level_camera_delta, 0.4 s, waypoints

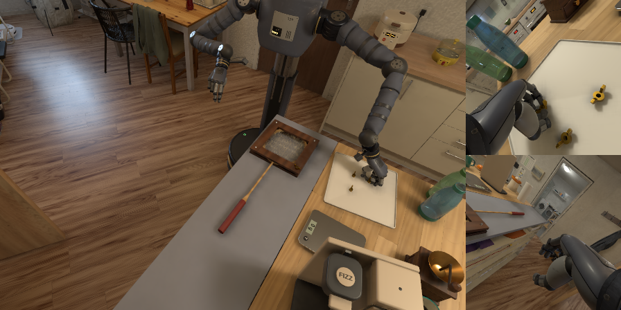R -13 804 1030, -8 93 -37, -21 -38 -90, 42, tips 15 18 124, 24 75 126, 6 75 126, -10 40 66, -22 39 59. L 677 965 689, 0 100 0, -72 0 70, 3, tips 18 -34 106, 19 -58 108, 7 -45 63, -10 -42 56, -22 -42 51. Base. Camera 967, 5 76 64, 100 -7 0

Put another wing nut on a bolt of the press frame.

R500500500t500500500i500501500r500500500l500500500 L453434514500500500498t501497499i501505498m500500500r500499500l501501501 B500500501
